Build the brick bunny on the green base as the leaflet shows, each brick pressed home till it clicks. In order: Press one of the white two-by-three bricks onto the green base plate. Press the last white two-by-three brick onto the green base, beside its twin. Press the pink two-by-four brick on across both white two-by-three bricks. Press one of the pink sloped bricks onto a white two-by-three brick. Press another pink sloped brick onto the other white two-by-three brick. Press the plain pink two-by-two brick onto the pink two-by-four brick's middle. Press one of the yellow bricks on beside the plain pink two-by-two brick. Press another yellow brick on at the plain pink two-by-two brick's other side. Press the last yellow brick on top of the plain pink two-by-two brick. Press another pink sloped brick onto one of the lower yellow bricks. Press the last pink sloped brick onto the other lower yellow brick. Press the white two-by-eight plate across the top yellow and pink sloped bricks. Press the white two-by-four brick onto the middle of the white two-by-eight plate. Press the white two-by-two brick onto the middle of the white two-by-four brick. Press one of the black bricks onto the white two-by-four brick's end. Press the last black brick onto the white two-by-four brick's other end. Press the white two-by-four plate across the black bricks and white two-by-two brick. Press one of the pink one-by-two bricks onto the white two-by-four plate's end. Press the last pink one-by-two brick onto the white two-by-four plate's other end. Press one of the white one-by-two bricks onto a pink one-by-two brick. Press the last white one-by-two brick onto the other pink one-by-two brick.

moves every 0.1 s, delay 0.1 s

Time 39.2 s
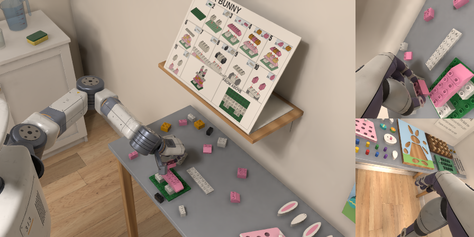C541 R495731347500600500600500507096t515488623i521606624m504606625r487607622l472604602e448719274 L492765496487595527412501452015t515476624i515435625m507455563r490458556l478458551e423721535

L488510504500491502500
L497508501500497501500
L500503500500499501500
hold
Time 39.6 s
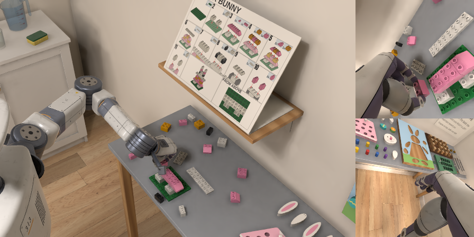C541 R495731347500600500600500507096t515488623i521606624m504606625r487607622l472604602e448719274 L487768498482595525419500442015t515476624i515435625m507455563r490458556l478458551e421722535

hold
L500505500500499500500
L500510500499499500500
L500513498
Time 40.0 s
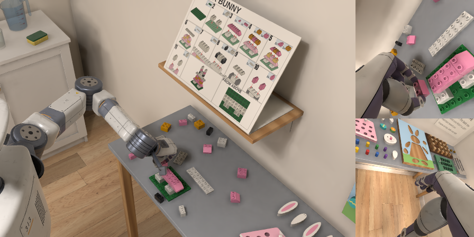C541 R495731347500600500600500507096t515488623i521606624m504606625r487607622l472604602e448719274 L486769498482595525419500441015t515476624i515435625m507455563r490458556l478458551e421722535

L500512497
L501510497
L501508499
L502504501
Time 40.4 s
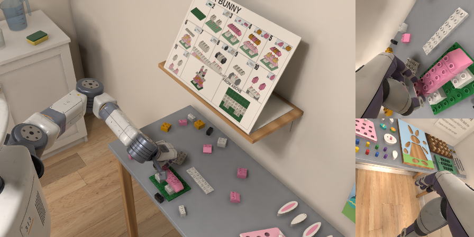C541 R495731347500600500600500507096t515488623i521606624m504606625r487607622l472604602e448719274 L487774497482595524419499441015t515476624i515435625m507455563r490458556l478458551e422724535

L502502501
L500501500
L498501498
L499501499
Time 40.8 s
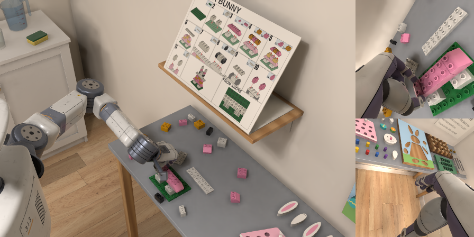C541 R495731347500600500600500507096t515488623i521606624m504606625r487607622l472604602e448719274 L487775497482595524419499441015t515476624i515435625m507455563r490458556l478458551e422724534

L501502501
L501505501
L500509501
Lt503477493r500499500
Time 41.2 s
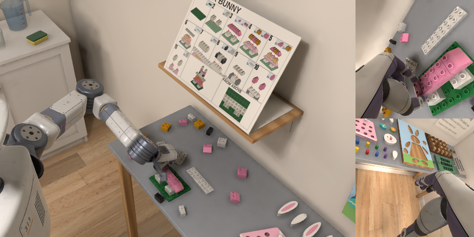C541 R495731347500600500600500507096t515488623i521606624m504606625r487607622l472604602e448719274 L487775497482595524419499441015t514476624i515435625m507455563r490458556l478458551e422724534

L499506501
hold
L500506501
hold
L500505501t502488498i502511497
L500502500t501500500i500500501
L500500500t500502500i500498500
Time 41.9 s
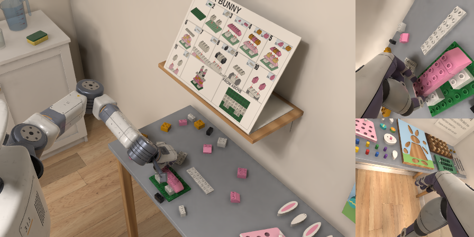C541 R495731347500600500600500507096t515488623i521606624m504606625r487607622l472604602e448719274 L487776497482595524419500441016t514476624i515435625m507455563r490457556l478458551e422725534

L500500500t500504500i500496500
L501495500t500510500i500489499m500501503r500501502l500501501e501495501
L502487500t501517500i500482500m500501506r500500504l501503503
L512483501498504499500t501511500i500486500m499500507r500501504l500501504
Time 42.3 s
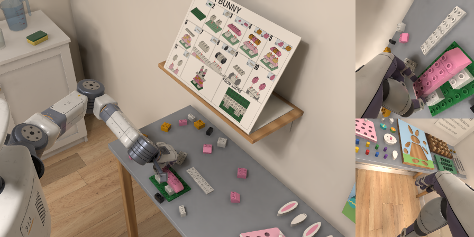C541 R495731348500600500600500507096t515488623i521606624m504606625r487607622l472604602e448719274 L487775496481595524419499441023t514481624i515429625m507456563r490457556l478458551e422724534

L528485502497509498500t501505500m499500506r500502506l500501503
L543490503495513497500m500500506r500502505l501501505
L551497502494516497500t500499500r500501504
L555504502494518496500l501501504
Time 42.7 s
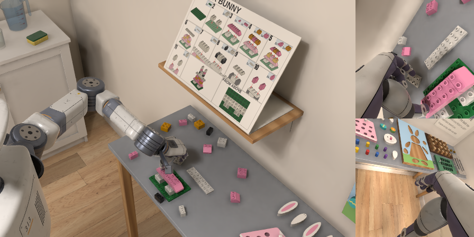C541 R495731347500600500600500507096t515488623i521606624m504606625r487607622l472604602e448719274 L498769497486597522413499450041t515491624i515416625m506456572r490460563l478460556e424722534

L556510501493519496500m500500501r500500502e514502493
L555514500493520497500l500500501
L555514500493520497500
L557511500492520498500
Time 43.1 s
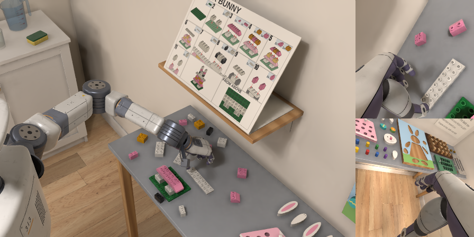C541 R495731347500600500600500507096t515488623i521606624m504606625r487607622l472604602e448719274 L520772498495599515403499475040t515491624i515416625m507456574r490460566l479461559e430723531

L557505501492519498500
L557500502493518498500
L556497503494516499500
L546498502495513499500
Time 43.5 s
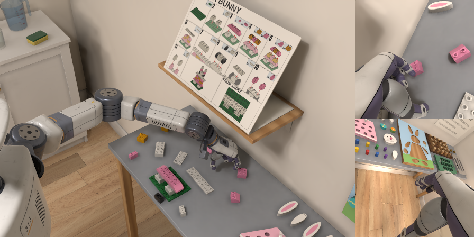C541 R495731347500600500600500507096t515488623i521606624m504606625r487607622l472604602e448719274 L544775498499600505400499502040t515491624i515416625m507456574r490460566l479461559e442726523

L530502501496509499500
L514504501
L505503501
L501501500500501500500
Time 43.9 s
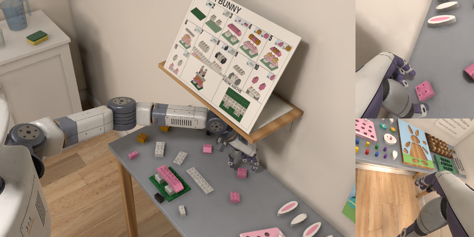C541 R495731347500600500600500507096t515488623i521606624m504606625r487607622l472604602e448719274 L558775499500600500401500516040t515491624i515416625m507456574r490460566l479461559e453727514

hold
L500500500500500500500
L500502500t500494500i500506500
L500510500t500488500i500512500
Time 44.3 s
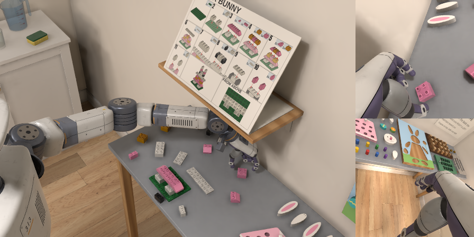C541 R495731347500600500600500507096t515488623i521606624m504606625r487607622l472604602e448719274 L558776499500600500401500517040t515491624i515416625m507456574r490460566l479461559e453727513

L500518500i500512500
L500517500t500490500i500512500
L500511501t500491500i501513500
Lt500491500i501512500
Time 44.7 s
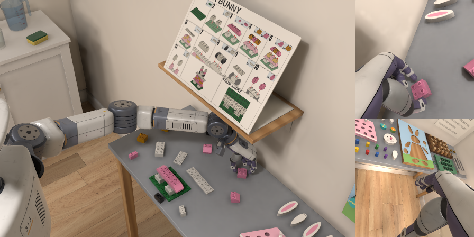C541 R495731347500600500600500507096t515488623i521606624m504606625r487607622l472604602e448719274 L558781499500600500401500516022t515479624i515428626m507456574r490460566l479461559e453729512

L500501500t500496500i500502499
L500502500t501494498i501509497m500500499r500500499l500499499
Lt502485496i503517494m500500497r500500497l501500498
Lt502479493i504523492l501500497
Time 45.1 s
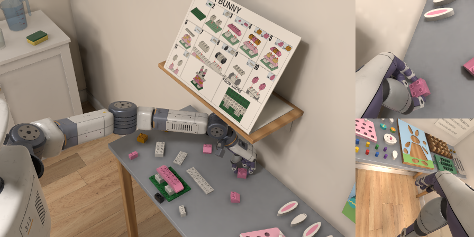C541 R495731347500600500600500507096t515488623i521606624m504606625r487607622l472604602e448719274 L558782499500600500401500516016t515476625i515433626m507456574r490460566l479461559e453730512

L500499500m500500497r500500497l501500497
L497491499500498500500t502478493i503523492m500500497r500500497e497493506
L493482498500495499500m500500497r500500497l501500498
L480479496500491499500m500500497r500500497l500500498
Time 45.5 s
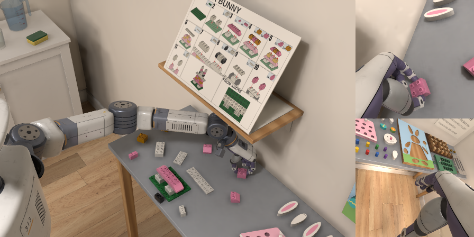C541 R495731347500600500600500507096t515488623i521606624m504606625r487607622l472604602e448719274 L558781499500600500401500515015t515475624i516434625m507456570r490460562l479461556e453729513

L465483492500487500500
L453489490500484501500m500500497r500499497l500500498
L448493489500482501500
L447494490500481501500m500500497r500499498l500499498
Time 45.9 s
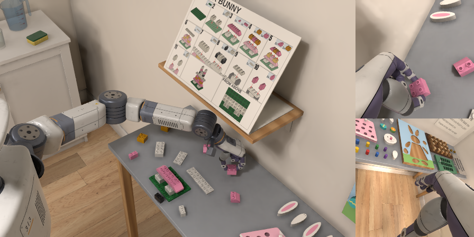C541 R495731347500600500600500507096t515488623i521606624m504606625r487607622l472604602e448719274 L545774496501600500400501498015t515475624i516434625m507456567r490460559l479461554e442726523

L448493492500481500500
L447492493499480501500m500499498r500499498e475490516
L446491493499480501500e477489514
L447489494500481501500m500499499r499499499l500499499
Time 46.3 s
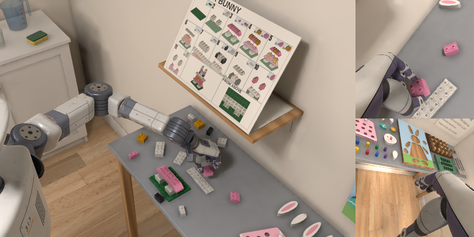C541 R495731347500600500600500507096t515488623i521606624m504606625r487607622l472604602e448719274 L523771492501600500404501471015t515475624i516434625m507456564r490459557l478460552e429724531

L447489494500482501500
L451490495500484501500
L456493496500487502500
L470501498500492502500
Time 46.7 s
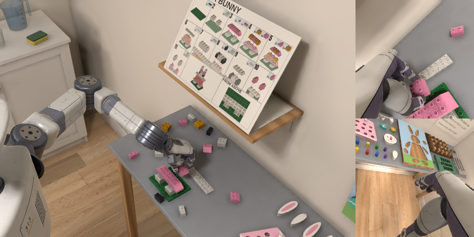C541 R495731347500600500600500507096t515488623i521606624m504606625r487607622l472604602e448719274 L501766489501600500415501447015t515475624i516434625m507455563r490458556l478459551e420721536

L484507499
L495507499
L499503500
hold
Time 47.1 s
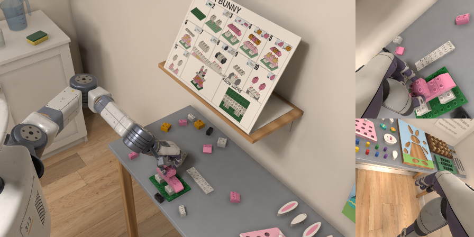C541 R495731347500600500600500507096t515488623i521606624m504606625r487607622l472604602e448719274 L493767488500600500419500441015t515475624i516434625m507455563r490458556l478459551e417720537

hold
hold
L500503500499499499500
L500506499
L500508500
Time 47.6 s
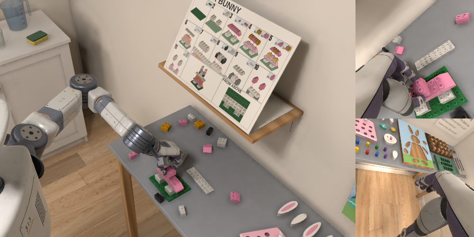C541 R495731347500600500600500507096t515488623i521606624m504606625r487607622l472604602e448719274 L493768488500600500419500441015t515475624i516434625m507455563r490458556l478459551e417721537

L500506501
L500503502
L500502503
L499502501
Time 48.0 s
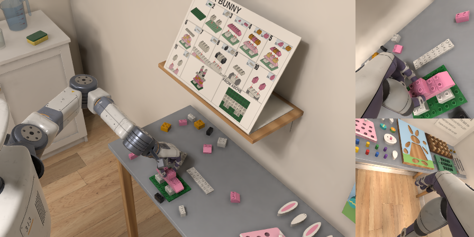C541 R495731347500600500600500507096t515488623i521606624m504606625r487607622l472604602e448719274 L493770488501600499419500441015t515475624i516435625m507455563r490458556l478459551e416721537

L498502499
L500502498
L502502498500500500500
L502502500
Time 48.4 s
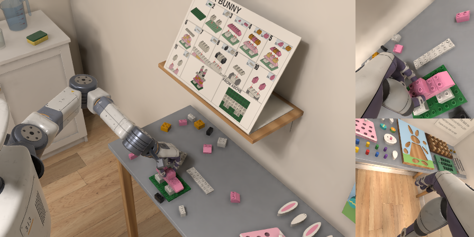C541 R495731347500600500600500507096t515488623i521606624m504606625r487607622l472604602e448719274 L493770488501600499419500441015t515475624i516435625m507455563r490458556l478459551e416721537

L500503501
L499507501
L499512501
L499512500
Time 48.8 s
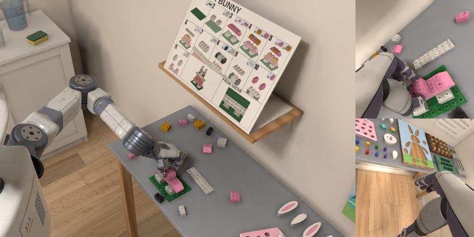C541 R495731347500600500600500507096t515488623i521606624m504606625r487607622l472604602e448719274 L493771488501600499419501441015t515475624i516435625m507455563r490458556l478459551e416721537

hold
hold
L500505500t502484496i502517495r500499500
L500501500t501494499i501506499
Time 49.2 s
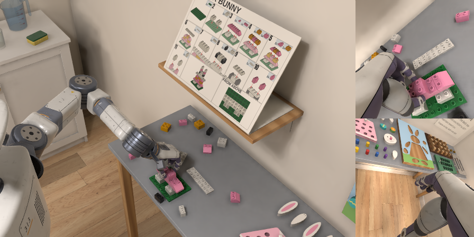C541 R495731347500600500600500507096t515488623i521606624m504606625r487607622l472604602e448719274 L493771488502600499420501441015t515475624i516435625m507455563r490458556l478459551e416722537

L500500500t500501500i500499500r500501500
L500498500t500503500i500497500r500501500
L500492501t500504500i500495500
L501485505t500516500i500481500m500501505r500501504l500500503
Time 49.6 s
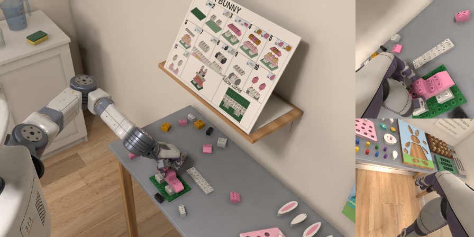C541 R495731347500600500600500507096t515488623i521606624m504606625r487607622l472604602e448719274 L493771488501600499419500441020t515478624i515432625m507455563r490458556l478459551e417722537

L503483520t500514500i500484500m500501506l500501503
L505487535t500509500m500500506r500501507l501502506
L506498547m499500506l500501504
L508509551m499500505r500500504l500500503
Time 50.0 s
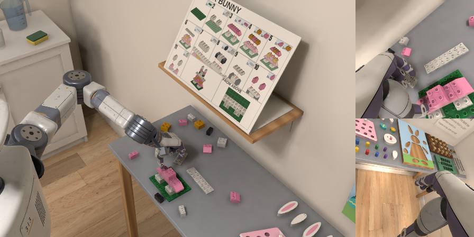C541 R495731347500600500600500507096t515488623i521606624m504606625r487607622l472604602e448719274 L494765498501600499419500441041t515491624i515416625m507456569r490460562l478461556e412718539

L511518551r500500502l500500502
L514523549m500500502r500500502
L518522549500501500500
L521517550l501500501
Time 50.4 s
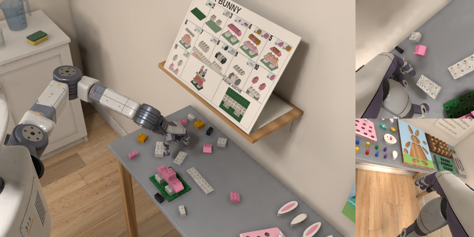C541 R495731347500600500600500507096t515488623i521606624m504606625r487607622l472604602e448719274 L499772519500600499419500441041t515491624i515415625m506456574r490460565l478461558e403715540

L524509550l501500501e507501499
L526504550501500500500
L527499550
L527498549
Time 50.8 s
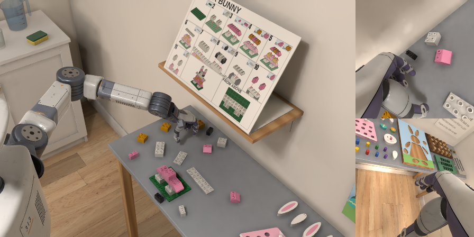C541 R495731347500600500600500507096t515488623i521606624m504606625r487607622l472604602e448719274 L508776541500600499419499442041t515491624i515415625m506456574r490460566l479461559e406715540

L528496549
L527496545
L520499534
L513503521501501500500
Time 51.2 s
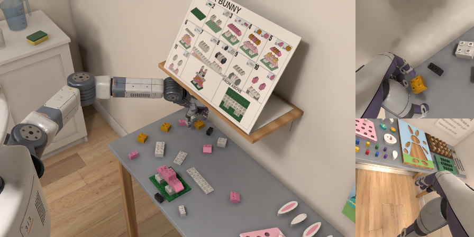C541 R495731347500600500600500507096t515488623i521606624m504606625r487607622l472604602e448719274 L519775560500600499419499442040t515491624i515415625m506456574r490460566l479461559e415719537

L507503510
hold
hold
hold
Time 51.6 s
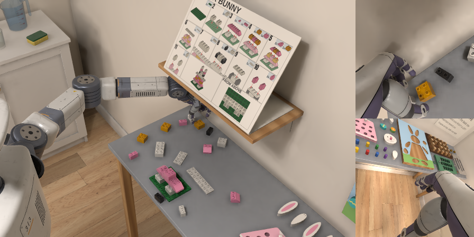C541 R495731347500600500600500507096t515488623i521606624m504606625r487607622l472604602e448719274 L521775564500600500418500442040t515491624i515415625m506456574r490460566l479461559e420720536

hold
L500511500t500488500i500512500
L499520500
L499519500t500489500i500512500
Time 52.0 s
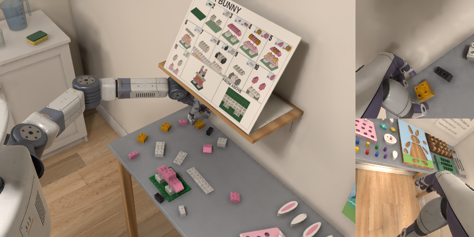C541 R495731347500600500600500507096t515488623i521606624m504606625r487607622l472604602e448719274 L521778564500600500418500442032t515486624i515421626m506456574r490460566l479461559e420721536

L500510500t500491500i500512500
L500504500t500492500i500512500
L500501500t500492500i500511500
L500501500t500499500i500505499
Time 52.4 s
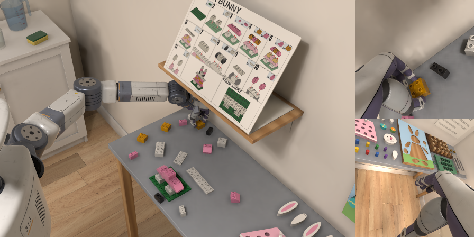C541 R495731347500600500600500507096t515488623i521606624m504606625r487607622l472604602e448719274 L521782564500600500418500442017t515476624i515433626m506456574r490460566l479461559e420723535

Lt501490497i502513495m500500498r500500498l500500499
Lt502481494i503520492m500500497r500500497l500500497
L500500500t503477493i504521492l501500497
L498492497t503476493i504521492m500500497r500500497
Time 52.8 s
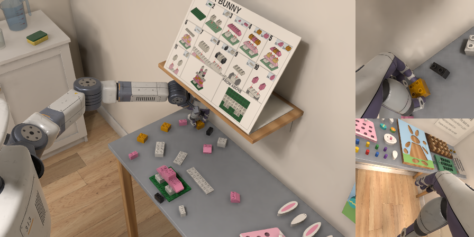C541 R495731347500600500600500507096t515488623i521606624m504606625r487607622l472604602e448719274 L521782564500600500418500442016t515476624i515436625m506456572r490460564l479461557e420723535

L496484492m500500497r500500497l501499498
L490481479500499499500m500500497l500500498e483488507
L483484464i502522492m500500497r500500497l500500498e478486509
L478488455m500500497l500500498
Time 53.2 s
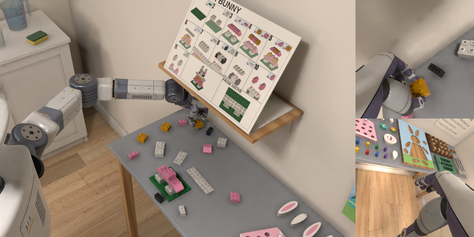C541 R495731348500600500600500507096t515488623i521606624m504606625r487607622l472604602e448719274 L518777558500600500419501442015t515476624i516435625m506456569r490460561l479460555e417720537

L476491452
L476492452m500500497r500499498l500499498
L476492452
L477491451
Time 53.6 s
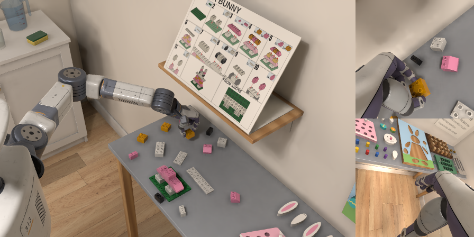C541 R495731347500600500600500507096t515488623i521606624m504606625r487607622l472604602e448719274 L509773538501600501419501442015t515476624i515435625m506456565r490459558l478460552e407716540

L478489452m500499498r500499498l500499499
L479488451
L480487450
L484487450r499498499
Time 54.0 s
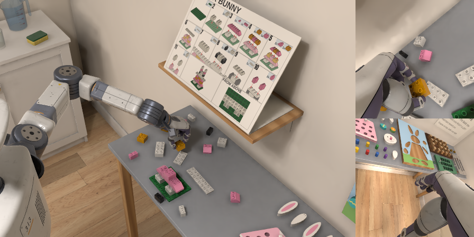C541 R495731347500600500600500507096t515488623i521606624m504606625r487607622l472604602e448719274 L500768518501600500419501442016t515476624i515435625m506455563r490458556l478459551e404714540

L489486449
L494487447e529509493
L499488448e538508489
L503492450e542512485
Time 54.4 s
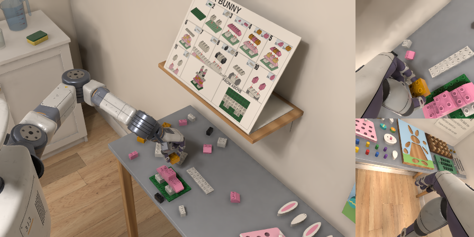C541 R495731347500600500600500507096t515488623i521606624m504606625r487607622l472604602e448719274 L496762496501600500419501442016t515476624i515435625m506455563r489457556l478458551e411717539

L506497456500500501500e541514483
L505506471
L503512486
L501510496
